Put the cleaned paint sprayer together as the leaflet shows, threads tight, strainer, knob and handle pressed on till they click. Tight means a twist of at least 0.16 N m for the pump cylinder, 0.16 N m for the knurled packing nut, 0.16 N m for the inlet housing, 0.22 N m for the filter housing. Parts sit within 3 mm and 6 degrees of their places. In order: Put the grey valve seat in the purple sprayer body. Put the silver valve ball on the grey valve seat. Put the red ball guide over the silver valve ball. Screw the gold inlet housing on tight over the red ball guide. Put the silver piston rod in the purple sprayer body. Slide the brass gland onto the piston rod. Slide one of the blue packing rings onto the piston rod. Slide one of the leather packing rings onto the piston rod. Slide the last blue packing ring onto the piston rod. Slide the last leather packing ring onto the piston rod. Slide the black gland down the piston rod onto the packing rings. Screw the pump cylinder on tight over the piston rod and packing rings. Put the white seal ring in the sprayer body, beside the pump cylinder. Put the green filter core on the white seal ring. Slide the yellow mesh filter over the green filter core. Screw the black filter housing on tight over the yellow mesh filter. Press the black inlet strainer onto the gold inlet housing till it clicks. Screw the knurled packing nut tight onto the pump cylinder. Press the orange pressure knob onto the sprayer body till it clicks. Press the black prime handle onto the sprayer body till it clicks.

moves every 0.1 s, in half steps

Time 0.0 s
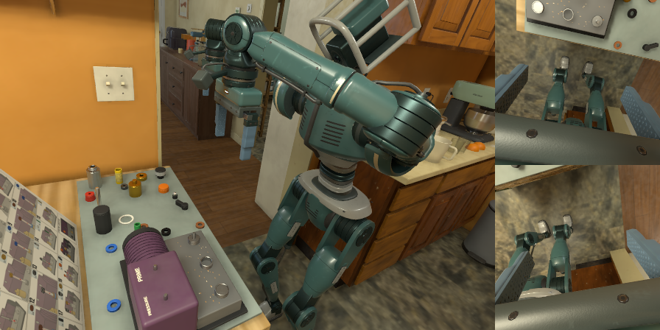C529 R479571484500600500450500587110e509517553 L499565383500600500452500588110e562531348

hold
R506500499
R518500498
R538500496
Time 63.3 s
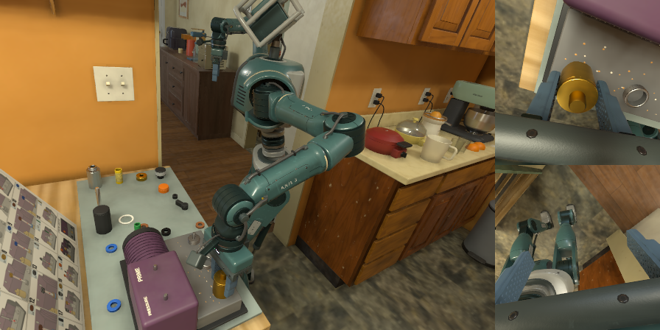C529 R473571575500600500498500600110e517514636 L502633349500600500448500586041e561553390

L502500502500620500500
L502500502500618500500
L502500502500618500500
L502500502500620500500e504506502
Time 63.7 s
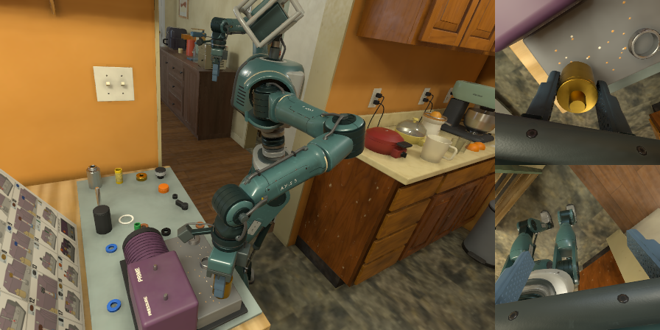C529 R473571575500600500498500600110e517514636 L502633349500600500532500595041e561554390

L502500502500620500500
L502500500500618500500
L502500500500618500500e506504503
L502500500500618500500
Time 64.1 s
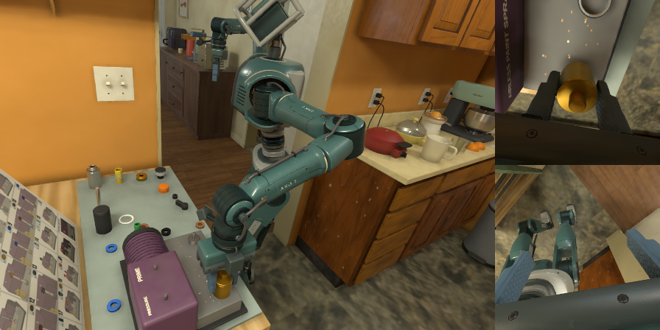C529 R473571575500600500498500600110e517514636 L502633349500600500593500537041e561555390

L502500500500618500500
L500500500500614500500e500504500
L500500500500586500500
L500500500500554500500
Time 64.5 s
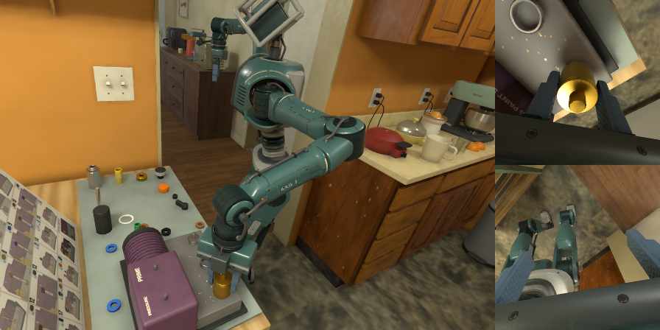C529 R473571575500600500498500600110e517514636 L502633349500600500592500462041e561556390

L500500500500526500500
hold
hold
L500500500500500500514
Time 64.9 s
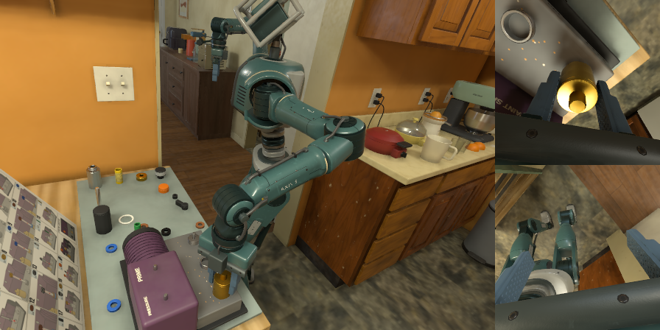C529 R473571575500600500498500600110e517514636 L502633349500600500587500452041e561555390

L500500500500500500508
hold
hold
L500500500500492500500
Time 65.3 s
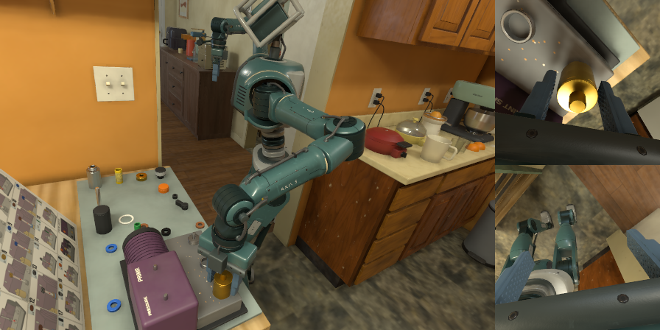C529 R473571575500600500498500600110e517514636 L502633349500600500587500451049e561555390

L500500500500452500500
L500500500500408502500e500500500
L500500500500386500500
L500500500500382500500e500498500
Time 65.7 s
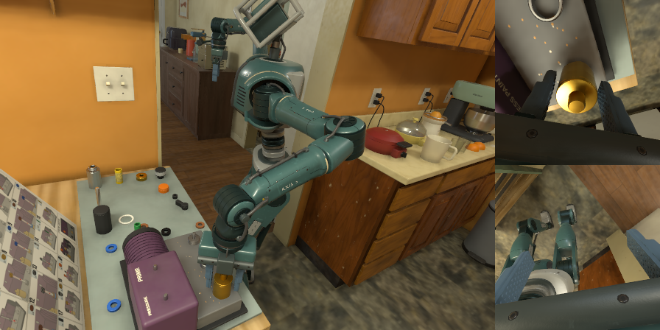C529 R473571575500600500498500600110e517514636 L503633349499600500600501494049e561555390

L498498500500382500500
L500500500500382500500e500498500
L500500500500382500500
L500500500500382500500e500500500
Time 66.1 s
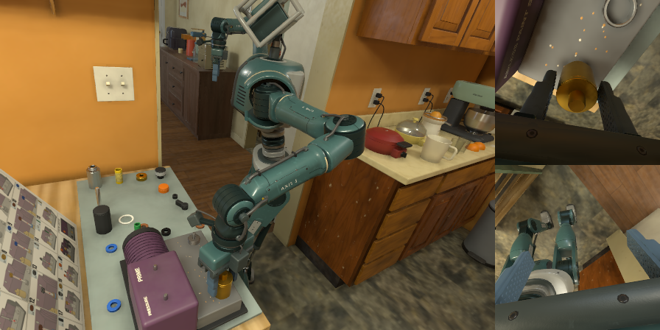C529 R473571575500600500498500600110e517514636 L502633349500600500561500579049e561554390

L500500500500382500500
L500500500500382500500
L500500500500382500500e500500500
L500500500500382502500
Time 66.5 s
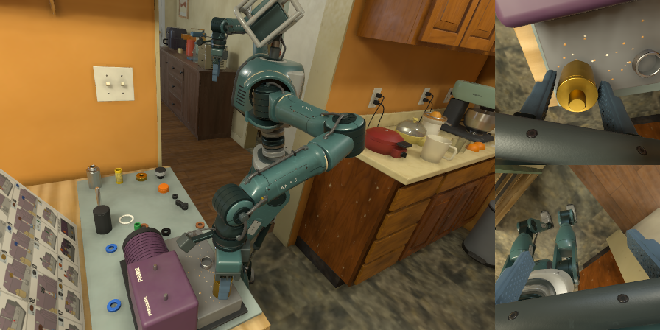C529 R473571575500600500498500600110e517514636 L502633349500600500491500600049e561554390

L500500500500382502500
L500500500502380500500
L500500500502382500500e496496498
L500500500500382500500
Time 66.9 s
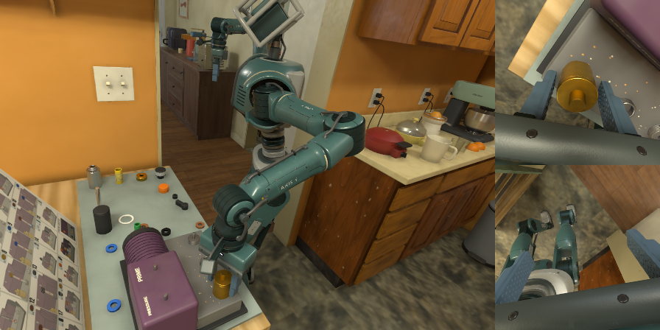C529 R473571575500600500498500600110e517514636 L502633349500600500418499557049e560553390

L500500502500382500500e500500500
L500500500500380500500
L500500500500380500500
L500500500500382500500e500496500
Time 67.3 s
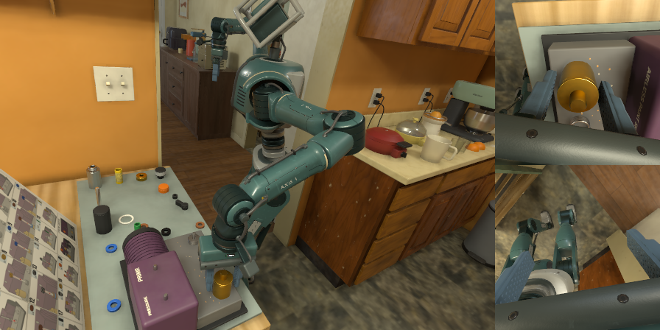C529 R473571575500600500498500600110e517514636 L502633349500600500407500464049e560552390

L500500500500382500500
L500500500500382500500
L500500500500382500500e502496502
L500498500500388500500
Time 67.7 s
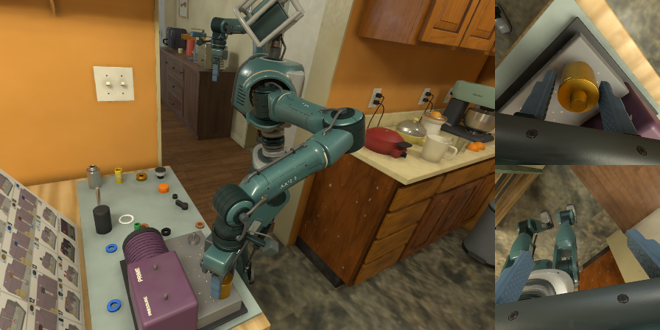C529 R473571575500600500498500600110e517514636 L502633349500600500466500406049e560551389

L500500500500414500500
L500500500500446500482
L500500500500474500500
hold
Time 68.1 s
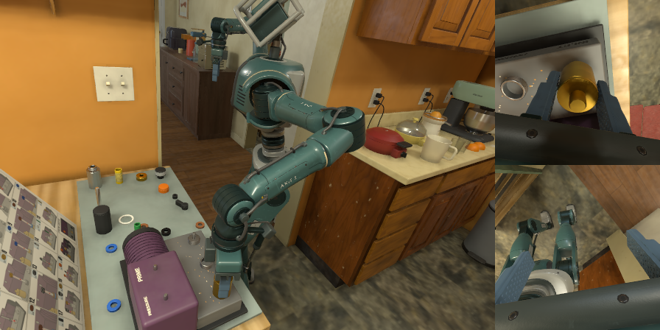C529 R473571575500600500498500600110e517514636 L502633349500600500509500400042e559550389

hold
L500500500500508500500
L500500500500548500500
L500500502500592500500e504508502
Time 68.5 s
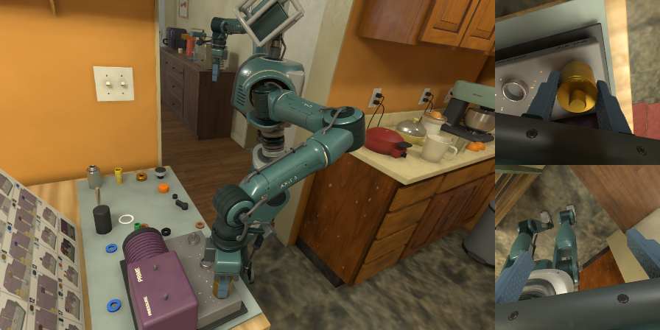C529 R473571575500600500498500600110e517514636 L502633349500600500497500400041e559550389

L500500502500614500500
L500500502500618500500
L500500502500618500500e504506502
L500500502500618500500
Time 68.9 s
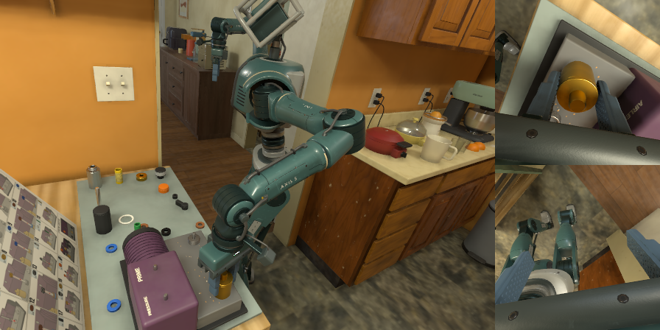C529 R473571575500600500498500600110e517514636 L502633349500600500431500428041e560551389

L500500502500618500500
L500500502500620500500e504506502
L500500502500620500500
L500500502500618500500
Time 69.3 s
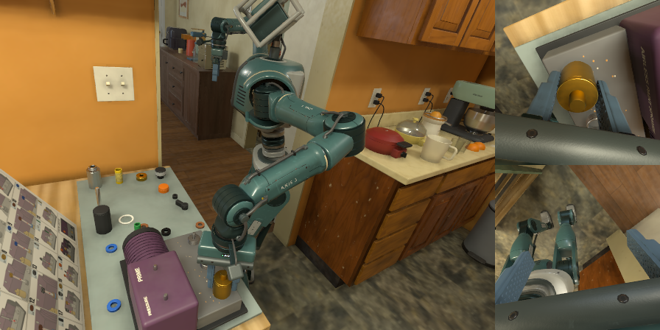C529 R473571575500600500498500600110e517514636 L502633349500600500400500506041e560553390

L500500502500618500500e504508502
L500500502500618500500
L500500502500620500500
L502500502500618500500
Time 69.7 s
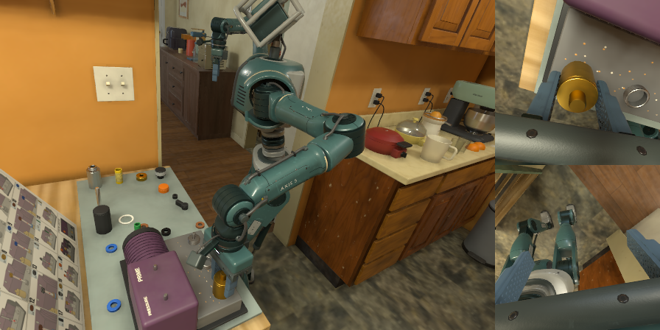C529 R473571575500600500498500600110e517514636 L502633349500600500440500580041e561553390

L502500502500618500500e504506502
L502500502500620500500
L502500502500618500500
L502500502500618500500
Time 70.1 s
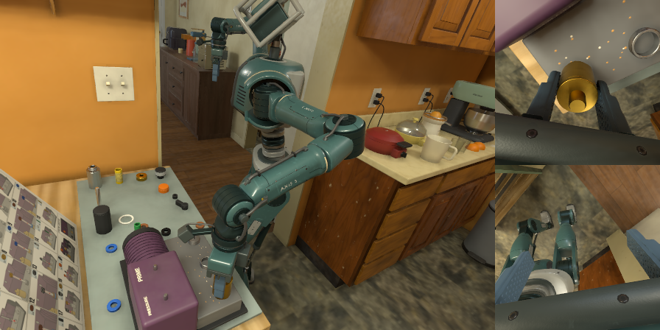C529 R473571575500600500498500600110e517514636 L502634349500600500522500598041e561554390

L502500502500618500500e506506503
L502500502500618500500
L502500502500618500500
L500500502500620500500
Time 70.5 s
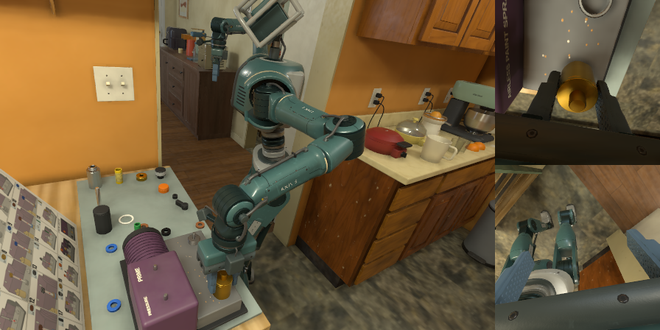C529 R473571575500600500498500600110e517514636 L502634349500600500588500547041e561555390

L500500500500618500500e506506503
L500500500500614500500
L500500500500586500500
L500500502500554500500
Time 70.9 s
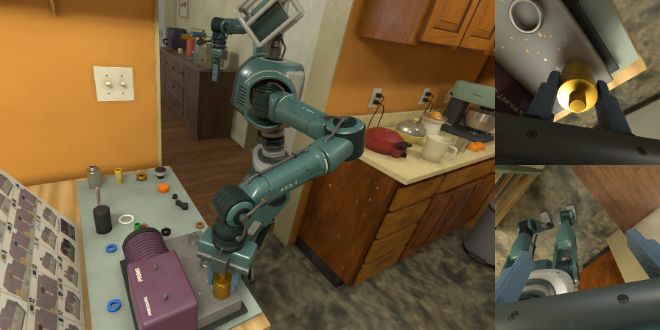C529 R473571575500600500498500600110e517514636 L502634349500600500592500462041e561555390

L500500502500526500500
hold
hold
L500500500500500500514
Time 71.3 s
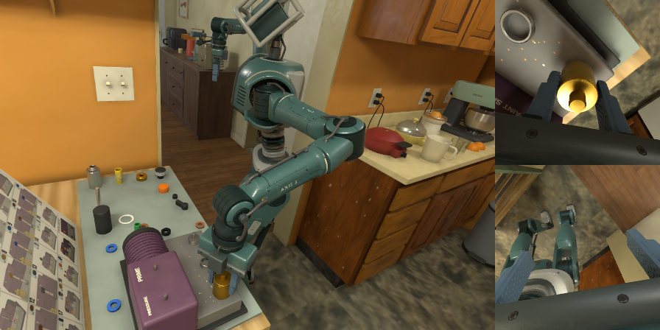C529 R473571575500600500498500600110e517514636 L502634349500600500587500451041e561555390

L500500500500500500509
hold
hold
L500500500500490500500
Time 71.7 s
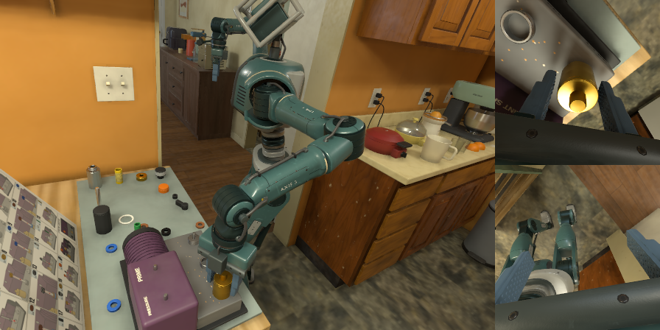C529 R473571575500600500498500600110e517514636 L502634349500600500587500451050e561555390

L500500500500450500500
L500500500500408500500e500502500
L500500500500386500500
L500500500500382500500
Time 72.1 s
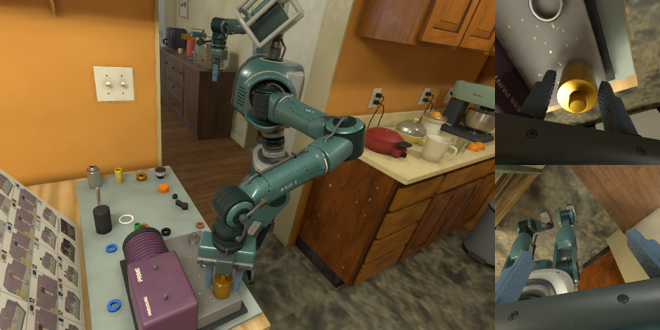C529 R473571575500600500498500600110e517514636 L502634349500600500600500505050e561555390

L500498500500382500500e500496500
L500500500500382500500
L500500500500382500500e500500500
L500500500500382500500
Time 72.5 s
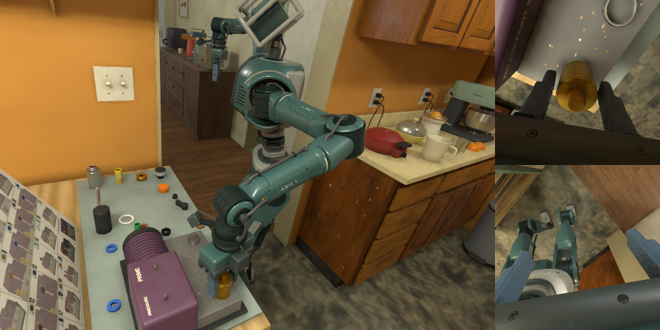C529 R473571575500600500498500600110e517514636 L502634349500600500561500579050e561554390

L500500500500382500500
L500500500500382500500e500498500
L500500500500382500500
L500500500500382500500
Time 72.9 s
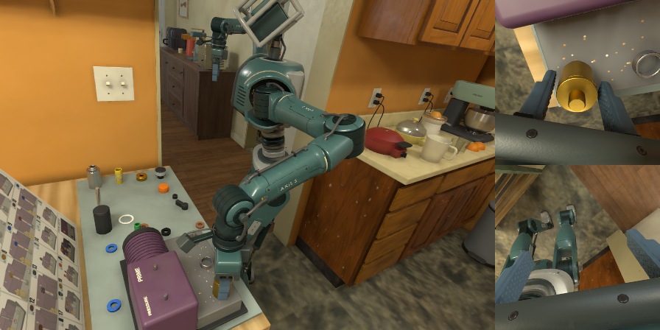C529 R473571575500600500498500600110e517514636 L502634349500600500480500598050e561554390

L500500500500382500500e500500500
L500500500500380502500
L500500500500380502500
L500500500500382500500
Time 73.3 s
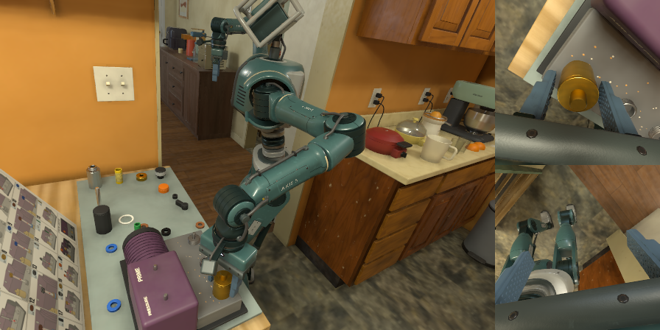C529 R473571575500600500498500600110e517514636 L503634349499600500412499548050e561553390

L500500500500382500500e500498500
L500500500500382500500
L500500500502382500500
L500500500502382500500
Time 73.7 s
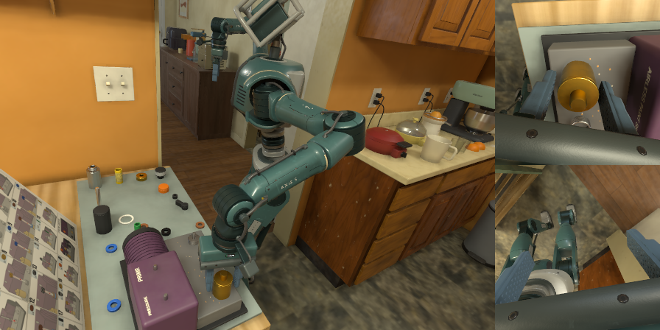C529 R473571575500600500498500600110e517514636 L503634349500600500406500465050e560552389

L500500500500382500500e502498502
L500500500498382500500
L500500500500382500500
L500500500500386500500
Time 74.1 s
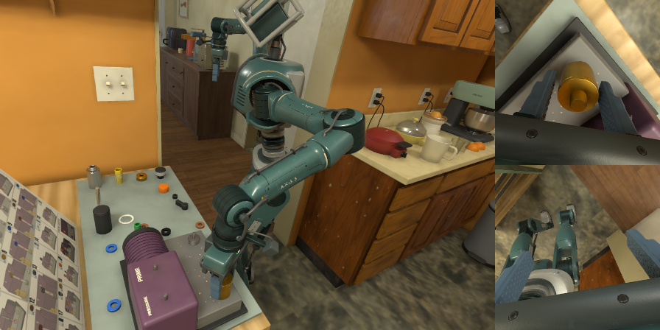C529 R473571575500600500498500600110e517514636 L503634349500600500466500406050e560551389

L500500500500414500500e500500500
L500500500500446500482
L500500500500474500500
hold
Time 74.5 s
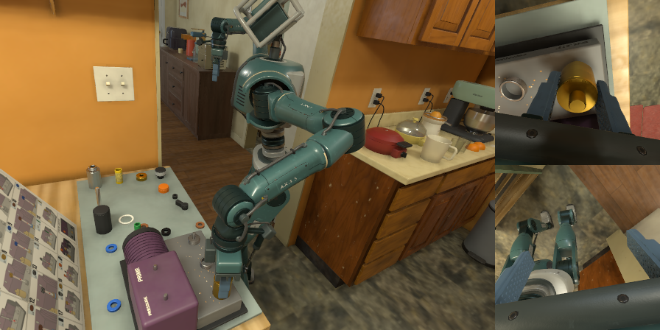C529 R473571575500600500498500600110e517514636 L503634349500600500510500401041e560551389

hold
L500500500500508500500
L500500500500546500500
L500500500500586500500
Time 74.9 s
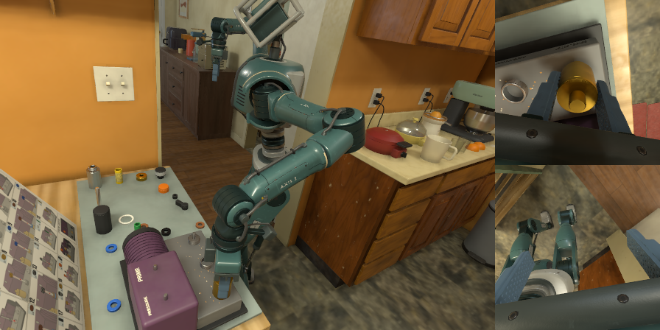C529 R473571575500600500498500600110e517514636 L503634349500600500497500400040e560551389

L500500502500608500500
L500500502500612500500e508510503
L500500502500612500500
L500500502500612500500
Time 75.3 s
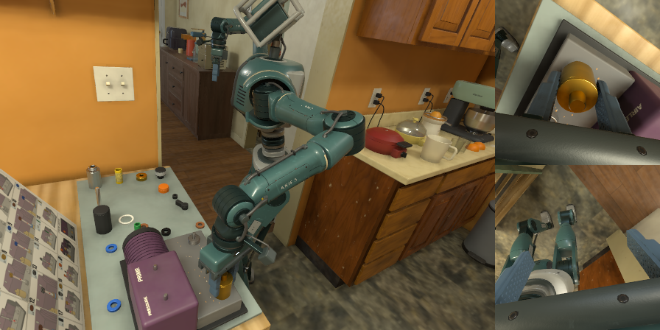C529 R473571575500600500498500600110e517514636 L503634349500600500434500425040e560552389

L500500502500614500500
L500500502500614500500e506506503
L500500502500612500500
L500500502500612500500
